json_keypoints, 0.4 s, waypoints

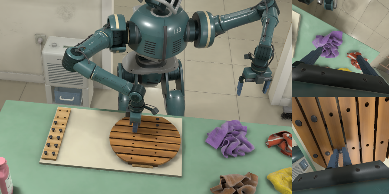R 424 -172 835, 0 0 -100, 97 -24 0, 14. L 437 338 1018, 0 0 -100, 0 100 0, 110. Base. Camera 1766 -457 2218, -73 18 -66, 18 98 6
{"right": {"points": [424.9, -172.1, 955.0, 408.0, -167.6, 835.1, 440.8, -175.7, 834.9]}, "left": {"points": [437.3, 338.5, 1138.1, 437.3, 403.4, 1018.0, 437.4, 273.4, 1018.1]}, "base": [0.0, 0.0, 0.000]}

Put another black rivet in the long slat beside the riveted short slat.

{"right": {"points": [425.7, -172.9, 955.1, 402.5, -166.8, 835.2, 447.9, -178.0, 835.0]}, "left": {"points": [437.5, 338.3, 1138.0, 437.5, 403.2, 1018.0, 437.5, 273.2, 1018.1]}, "base": [0.0, -0.1, 0.000]}
